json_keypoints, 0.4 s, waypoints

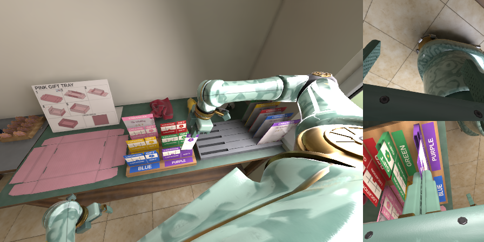R 342 -245 1013, 8 19 -98, -93 37 0, 0. L 346 264 736, 0 0 -100, 0 -100 0, 110. Base. Head -32 48. Camera 113 -42 1434, 57 -35 -74, -53 -85 0
{"right": {"points": [333.0, -268.0, 1130.8, 351.7, -248.3, 1013.5, 333.1, -240.9, 1013.4]}, "left": {"points": [346.0, 263.9, 855.6, 345.9, 198.9, 735.6, 345.9, 328.9, 735.6]}, "base": [0.0, 0.0, 0.000], "head": [-0.559, 0.837]}

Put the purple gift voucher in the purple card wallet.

{"right": {"points": [336.9, -272.1, 1093.9, 355.2, -253.3, 976.4, 336.6, -245.9, 976.4]}, "left": {"points": [345.9, 263.8, 855.7, 345.9, 198.8, 735.7, 345.9, 328.8, 735.7]}, "base": [-0.1, -0.1, 0.000]}
